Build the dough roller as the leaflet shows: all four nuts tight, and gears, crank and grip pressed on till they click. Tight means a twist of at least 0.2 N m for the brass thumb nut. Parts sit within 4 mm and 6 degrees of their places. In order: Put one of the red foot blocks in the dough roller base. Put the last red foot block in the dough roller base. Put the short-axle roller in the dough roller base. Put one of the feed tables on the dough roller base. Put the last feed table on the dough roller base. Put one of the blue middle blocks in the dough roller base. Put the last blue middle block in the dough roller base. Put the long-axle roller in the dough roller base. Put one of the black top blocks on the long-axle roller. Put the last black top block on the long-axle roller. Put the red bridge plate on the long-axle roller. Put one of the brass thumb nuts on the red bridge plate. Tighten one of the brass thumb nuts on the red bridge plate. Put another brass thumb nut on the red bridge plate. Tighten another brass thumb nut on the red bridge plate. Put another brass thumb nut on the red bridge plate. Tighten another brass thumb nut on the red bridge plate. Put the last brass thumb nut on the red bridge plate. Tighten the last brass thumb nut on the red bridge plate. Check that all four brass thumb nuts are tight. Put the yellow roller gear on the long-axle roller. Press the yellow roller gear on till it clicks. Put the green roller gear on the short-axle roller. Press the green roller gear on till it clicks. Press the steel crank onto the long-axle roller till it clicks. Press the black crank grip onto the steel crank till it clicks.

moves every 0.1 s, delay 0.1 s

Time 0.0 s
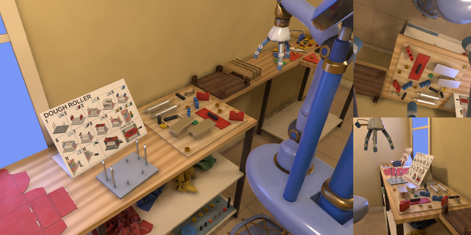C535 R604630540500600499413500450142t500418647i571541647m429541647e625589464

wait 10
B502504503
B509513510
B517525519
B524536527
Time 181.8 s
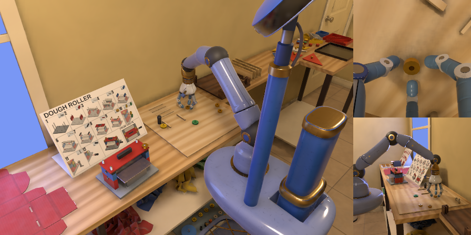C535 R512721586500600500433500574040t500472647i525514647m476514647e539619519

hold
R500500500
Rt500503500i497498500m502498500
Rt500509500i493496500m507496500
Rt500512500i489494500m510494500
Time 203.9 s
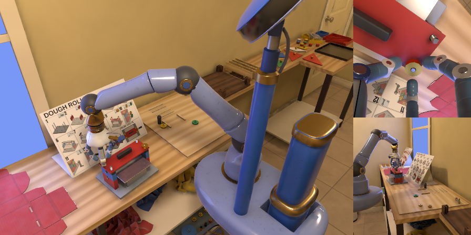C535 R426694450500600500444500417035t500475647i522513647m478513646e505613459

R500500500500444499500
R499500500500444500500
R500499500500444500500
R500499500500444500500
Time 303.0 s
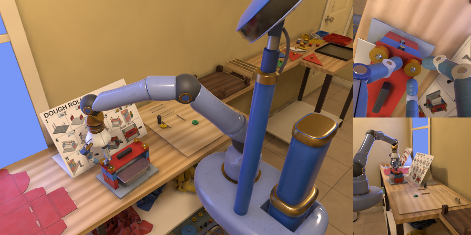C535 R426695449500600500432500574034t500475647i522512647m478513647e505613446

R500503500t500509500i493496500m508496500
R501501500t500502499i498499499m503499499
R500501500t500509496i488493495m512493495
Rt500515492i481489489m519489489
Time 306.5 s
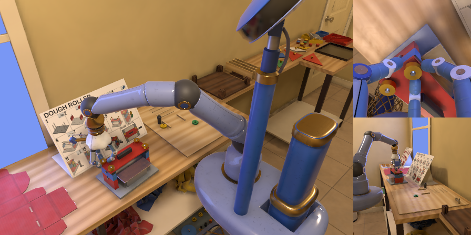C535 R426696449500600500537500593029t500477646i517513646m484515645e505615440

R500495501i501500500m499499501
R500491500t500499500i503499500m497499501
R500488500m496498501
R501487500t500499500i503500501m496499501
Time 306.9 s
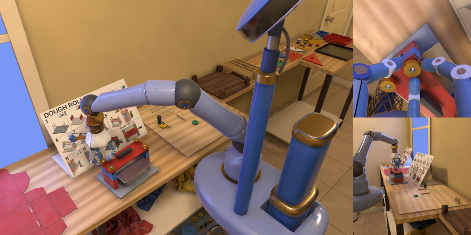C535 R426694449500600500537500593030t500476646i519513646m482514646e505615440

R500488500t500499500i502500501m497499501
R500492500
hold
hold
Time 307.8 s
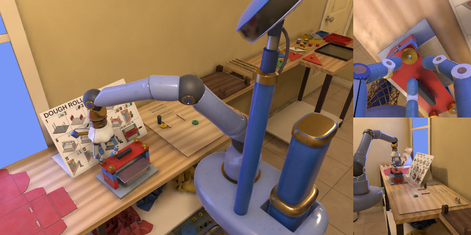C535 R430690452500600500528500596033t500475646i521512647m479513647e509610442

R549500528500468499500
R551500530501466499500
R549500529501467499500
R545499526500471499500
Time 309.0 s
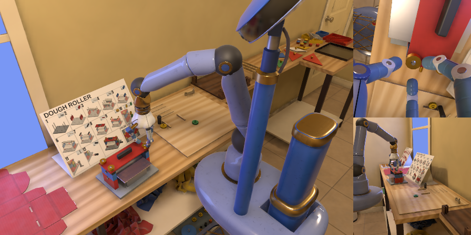C535 R465690473500600500449500586034t500475646i521512647m479513647e537593455

R498509498
R498511499
R500510500
R500508500
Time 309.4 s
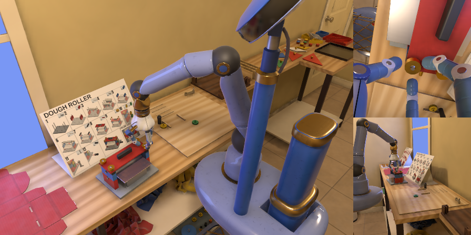C535 R464693472500600500449500586034t500475646i521512647m479513647e535594455

R500506500t500503500i497498500m502498500
Rt500508500i493496500m507496500
Rt500503500i497498499m502498499
Rt500507497i489494495m510494495
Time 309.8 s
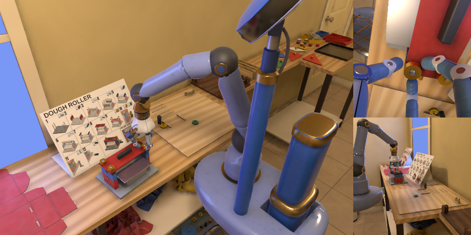C535 R464696472500600500449500586028t500478647i519511647m481511647e534594455

Rt500513494i482489490m518490490
Rt500515493i479488488m520489489
R501499500500503500500t500511495i483491491m515491492
R500499500500517500500e498501495
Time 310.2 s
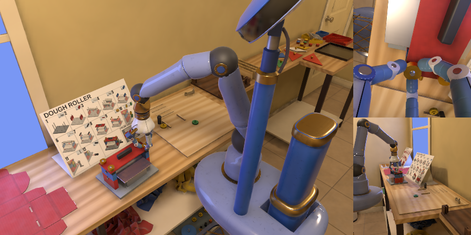C535 R464696472500600500449500586019t500483645i516508645m485509645e534594455

R500499500500532500500t500511495i482492491m516490491
R500499500499540500500i480493490m516489491
R500500500499541500500t500510495i481495491m513488492
R499500499500541500500t500512494i479495490m513485491
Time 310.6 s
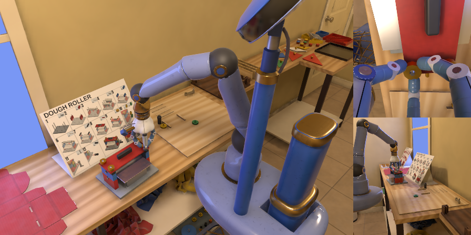C535 R464696473500600500486500599019t500483645i518506646m487512645e533595453

R499500499500538500500t500514493i476495488m513481489
R499499500500524500500t500516492i474495486m515478487
R500499500500509500500i475497487m514476486
Ri476499488m514475486
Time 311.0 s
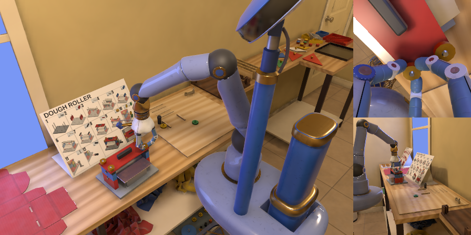C535 R464696473500600500535500594018t500483645i515504645m489515645e533595451

Rm514474486
R501499499500501500500
R501499499500505500500i476500488m513472485
R501500498500510500500
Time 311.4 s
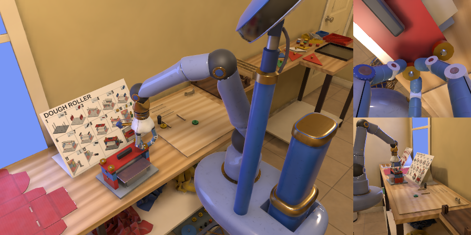C535 R464696473500600500537500593018t500482645i515504645m488514645e533595451

R501500498500508500500t501517491i476502489m513472485
R501499499500504500500i475502488m517478485
hold
hold
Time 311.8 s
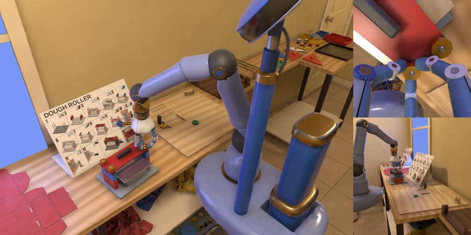C535 R464696473500600500546500589018t500483645i515505645m483507646e533595451

R501500499500506500500t500515492i474502487m519481485
R501500499500512500500
R501500499499510500500
Ri474503488m519480485
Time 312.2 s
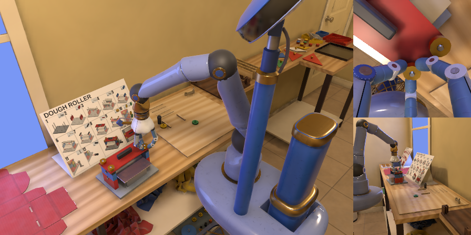C535 R464696473500600501554499584018t500483645i515505645m483507646e533595450

R501500500500501500500
hold
R501500499500501500500
R501500499500508500500i474504488
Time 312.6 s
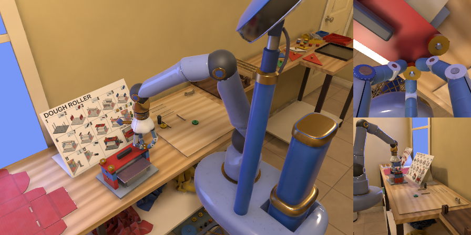C535 R464696473500600500556500583018t500484645i515505645m483508646e533595450

R501500499500513500500
R501500500500510500500
hold
hold
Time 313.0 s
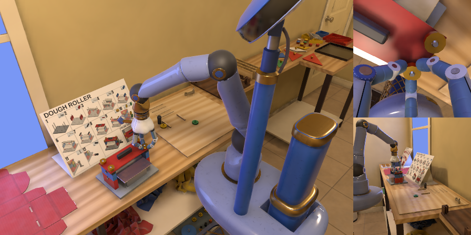C535 R464696473500600501566500575018t500484645i515506645m483508646e532595450

R501500499499509500500
R501499499499515500500i476499488m521482485
R501500499500512500500
R501500499
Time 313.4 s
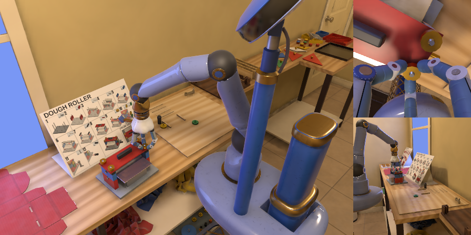C535 R464696473500600500574500567019t500484645i514509645m482507646e532595450

Ri485489490m521481483
Rt500517491i499486497m519481484
Rt500513494i502493501m515485489
Rt500505498i501497500m505495497
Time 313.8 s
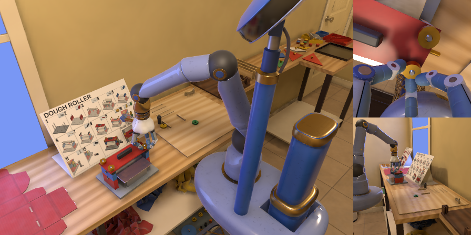C535 R464696472500600500577500564018t500482645i497517640m485507645e533595450

Rt500500499i500501500m499500501
Rt500499500i501501500m499500500
Rt500498500i502501500m498500500
Rt500498500i503500500m498500499
Rt500496500i505501500m497501499
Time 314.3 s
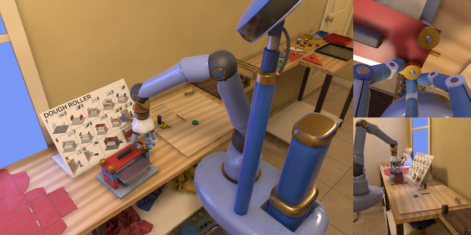C535 R464696472500600500577500564023t500480646i498519639m483509646e533595450

Rt500498500
Ri504501501
Rt500501500i503500501
R500499500500498500500
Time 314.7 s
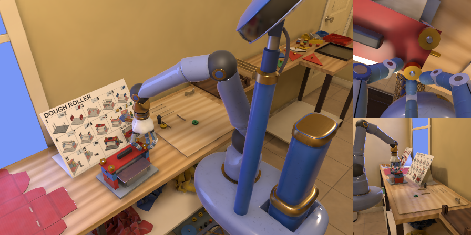C535 R464696472500600500577500564027t500478646i502520640m480510645e532595450

R500498500500487500500
R501496500500474500500e502499500
R501497500500461500500
R500499499500450500500t500499500i506499502
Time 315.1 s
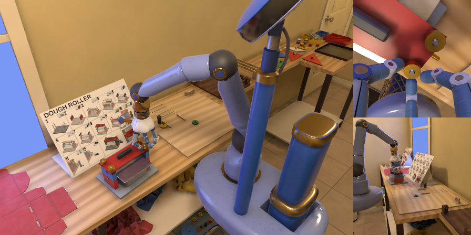C535 R464695472500600500557500582027t500478645i503520640m480510645e533595450

R500500501500446500500t500498501i511496505m499501501
R501499501500445500500t500497501i512497505m499502501
R501500500501445500500i510497504
R501500500501446500500i507497502m499501501
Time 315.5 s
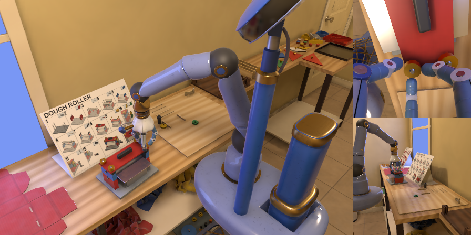C535 R464695472500600500481500598030t500476646i514516645m480511646e534595453

R500502500500455500500i505497501
R500503500500467500500t500502500i501496501m501499500
R500502500500482500500t500508500i495494501m507496500
Rt500503499i499498499m503499499
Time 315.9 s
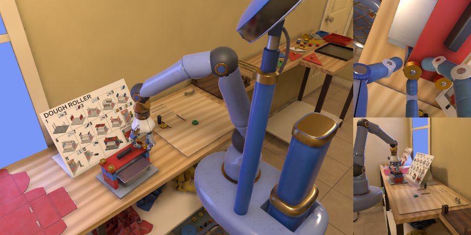C535 R464696472500600500430500571030t500477646i519512646m479512647e534594455

Rt500508497i491494495m511494495
Rt500512494i483489490m517490490
Rt500514493i480488489m519489489
R501500500500503500500t500510495i485491492m515492492
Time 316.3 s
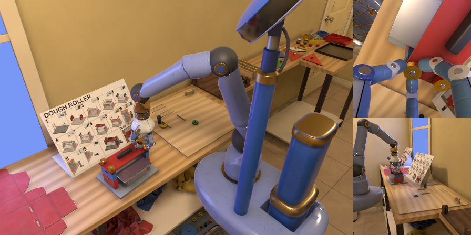C535 R464696472500600500428500570019t500483645i516509645m485509645e534594455

R501499500500519500500i484492492m515491492
R500499500500537500500
R500500500499546500500t500512494i480492489m516488490
R500500499499544500500t500513494i477493488m516485489
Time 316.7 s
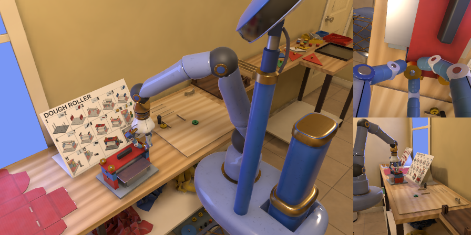C535 R464696472500600500457500590019t500483645i518506645m487512645e534594454

R500499499500528500500t500514493i476494487m515482488
Rt500515492i474496486m513478488
R501499500500502500500i475498487m513476487
Ri476500488m512475487
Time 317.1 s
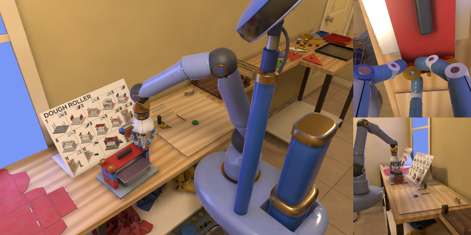C535 R464696472500600500490500599018t500483645i516503644m489515645e534595453

R501499500500501500500m512474487
R501499500500506500500e499501495
R502500499500511500500t500516492i476500488m512473486
R502500499500509500500i477501489m512473486
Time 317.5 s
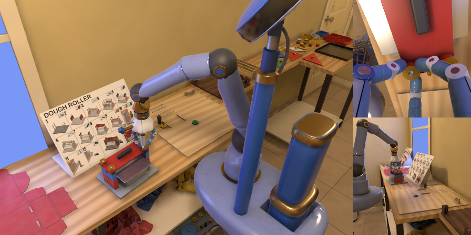C535 R464696473500600500496500600018t500482645i515504644m488514645e533595452

hold
Ri475501488m517480486
hold
R501499500500501500500i475502488
R501499500500508500500
R501500500500514500500
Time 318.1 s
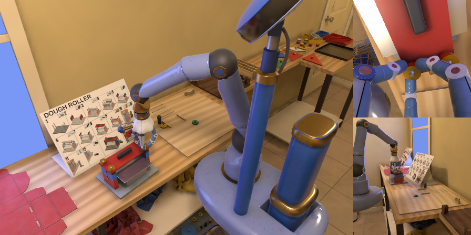C535 R464696472500600500502500600018t500484645i515505645m483507645e533595452

R501500500500511500500t500514493i475503488
hold
hold
R502500500500506500500i474505489
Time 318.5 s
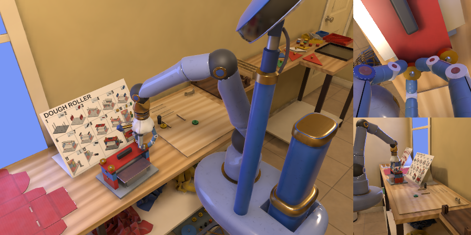C535 R464696472499600500515500599018t500484645i515505645m483509646e533595451

R502500500500511500500
R501500500499509500500
hold
hold
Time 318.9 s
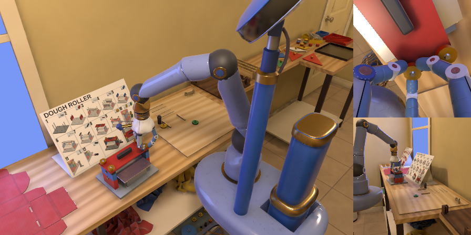C535 R464696472499600500524500597019t500484645i516505645m483509646e533595451

Rt500510495i480501491m517486489
Rt500503499i493500498m505494498
Rt500499500i500501500m499500500
Rt500499500i501502500m498499500
R501500500t500499500m497500500
Rt500498500i501503500m497500500
Rt500497500m497500500
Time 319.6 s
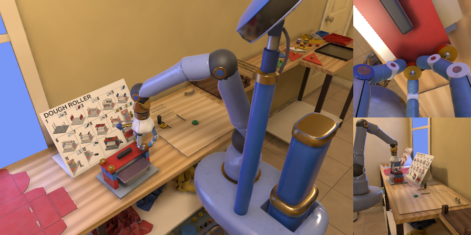C535 R464696472500600500525500597023t500482645i519505645m482511646e533595451

hold
Rt500499500i500502500m499500500
hold
Ri500500499
R500498500i500499500
R500495500i500499500
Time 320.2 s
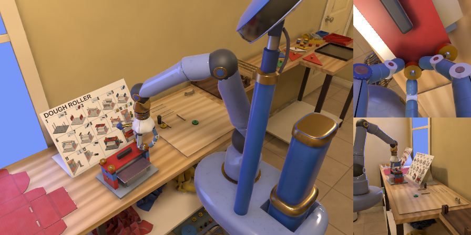C535 R464696472500600500526500597028t500479645i520508645m480511646e533595451

R500491500
R500488500t500499500i501502500
R500487500t500498500i501503500m499501500
R501489500t500497501i501504501
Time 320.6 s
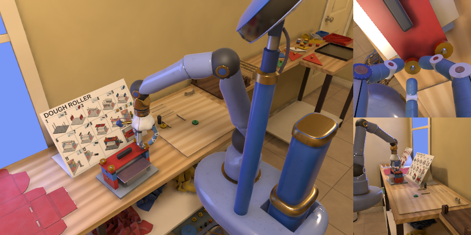C535 R464692472499600500526500597028t500479645i520508646m480511646e535594452

R500493500i501503501
Rt500498501m499501501
hold
hold
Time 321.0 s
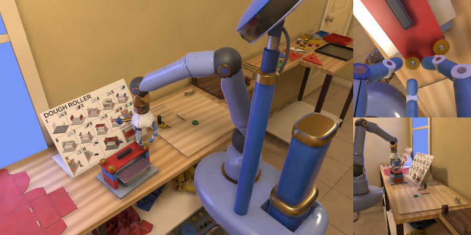C535 R464690472499600500526500597033t500476646i521512646m478512646e536594452

R494500493500493499500
R485500484501484500500
R476501474501474500500
R470501467500467500500
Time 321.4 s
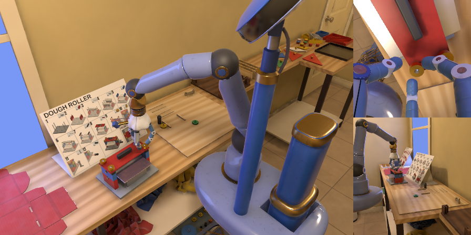C535 R460690468500600500510500600033t500476646i521512646m478513647e534595451

R464501462500462500500
R462501459500459500500
R465500461500462500500
R469500466499466501500
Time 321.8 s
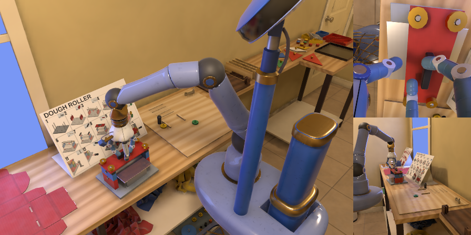C535 R445690451501600501455500589033t500476646i521512646m478513647e523600446

R477500475499474501500
R484500483499483501500
R492500491499491501500
hold
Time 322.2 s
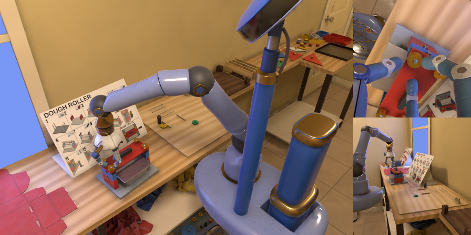C535 R436690441500600500428500569033t500476646i521512646m478513647e515605444

hold
hold
R499505501
R498509500
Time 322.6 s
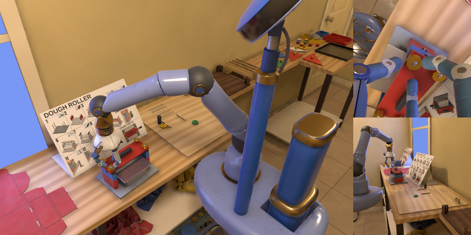C535 R436690441500600500427500568033t500476646i521512646m478513647e515606444

R498511500
R500511500
R501509500
R500506500t500502500i498499500m503498499
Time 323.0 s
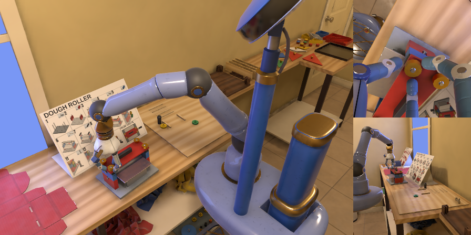C535 R436695441500600500427500568033t500476646i521512646m478513647e513607444

Rt500508500i493496500m508495499
R500501500t500503500i498499499m503499499
Rt500507497i490495496m510494496
Rt500511494i483490490m516491491
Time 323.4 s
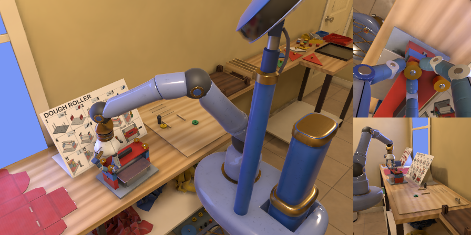C535 R436696441500600500427500568024t500481646i518510646m483510646e513607444

Rt500516492i477487486m522488487
R501500500500504500500
R501500500500523500500t500511494i481491490m517490490
R500499500500542500500t500509496i484492492m514490492e500502487
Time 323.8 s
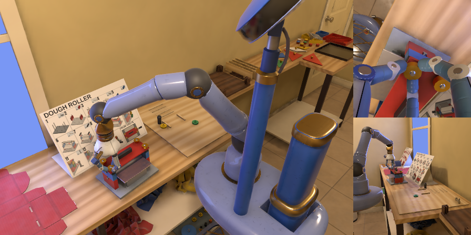C535 R435696441500600500431500573019t500483645i517508645m486510645e513607444

R500499499500552500500t500508496i484494493m511490493
R499500499500551500500i482498492m509488493
R499500501500532500500t500511495i479499491m512486492
R500499501500511500500t500512494i478500490m513483489
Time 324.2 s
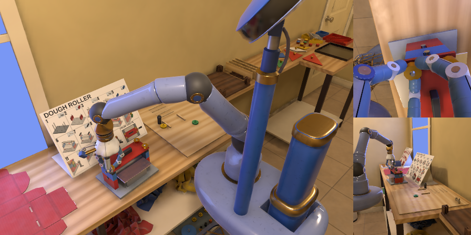C535 R435696440500600500488500599019t500483645i517503645m487512645e513608438

R501499500500502500500t500514493i477501489m515480487
Rm515479487
R501499500500502500500i476502489m514478487
R501499501500512500500i476503489
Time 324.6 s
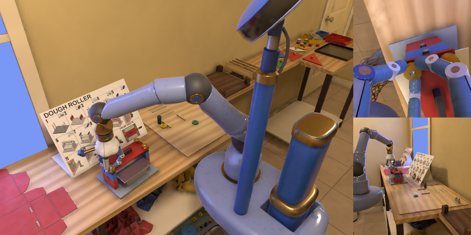C535 R435696440500600500499500600018t500484644i517502644m487513644e513608438

R501499501500521500500
R501499500500516500500i475505489m513476487
hold
Ri475507490m512474487
